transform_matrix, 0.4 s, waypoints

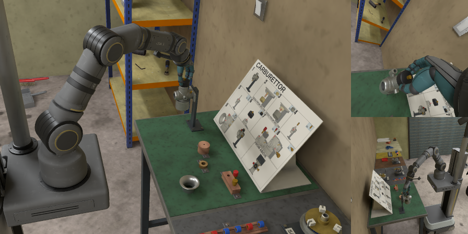R 525 303 220, 0 -1 -100, 77 64 -1, 33, tips 12 17 104, 20 62 105, 6 62 106. Base. Camera 88 -865 903, 27 78 -56, 95 -29 6
matrix: -0.639 0.769 -0.005 0.525 0.769 0.639 -0.010 0.303 -0.005 -0.010 -1.000 0.220; gripper: 0.033; thumb: 0.012 0.017 0.104; index: 0.020 0.062 0.105; middle: 0.006 0.062 0.106
base: 0.000 0.000 0.000

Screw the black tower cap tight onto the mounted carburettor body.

matrix: 0.301 0.953 0.003 0.524 0.953 -0.301 0.001 0.302 0.002 0.003 -1.000 0.220; gripper: 0.019; thumb: 0.014 0.036 0.099; index: 0.019 0.052 0.103; middle: 0.006 0.052 0.103
